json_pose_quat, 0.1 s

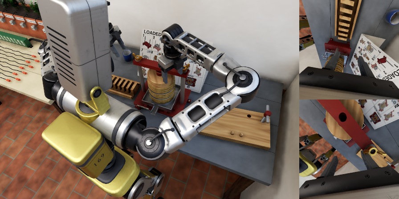R 383 -85 339, 0 0 -100, 94 -35 0, 71. L 452 283 271, 6 -34 -94, 99 17 0, 56. Base. Camera -130 -393 999, 44 39 -81, 56 -82 -9
{"right": {"position": [0.383, -0.085, 0.339], "rotation": [0.002, -0.820, -0.572, 0.001], "gripper": 0.071}, "left": {"position": [0.452, 0.283, 0.271], "rotation": [0.134, 0.636, 0.752, -0.111], "gripper": 0.056}, "base": [0.000, 0.000, 0.000]}

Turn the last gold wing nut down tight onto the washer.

{"right": {"position": [0.397, -0.066, 0.339], "rotation": [0.004, -0.820, -0.573, 0.001], "gripper": 0.070}}
